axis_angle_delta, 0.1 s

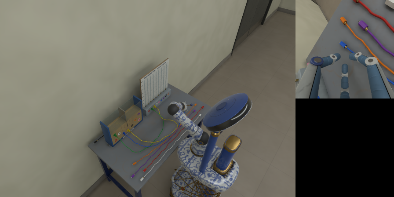R 456 -346 71, 19 -64 -74, -21 71 -67, 26, tips 0 -21 147, 18 11 147, -18 11 147. Base. Camera -269 986 1768, 47 -50 -72, -75 -66 -3

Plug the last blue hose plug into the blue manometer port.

position: 0.1 -0.5 -0.4; rotation: -0.03 0.00 1.00 0.3; thumb: 0.0 0.0 0.0; index: 0.0 0.0 0.0; middle: 0.0 0.0 0.0
